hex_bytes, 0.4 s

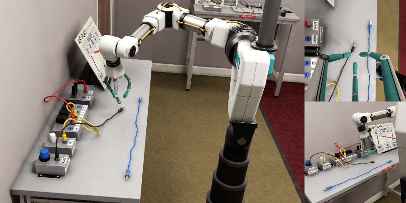R -92 800 1497, 13 95 29, 87 3 -48, 33, tips 0 -23 199, 20 12 199, -20 11 199. Base. Camera 894, 3 47 88, 100 -7 0

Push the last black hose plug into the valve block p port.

82F7B0A4A81B8167C7CF9800800800800800800800800800800800800
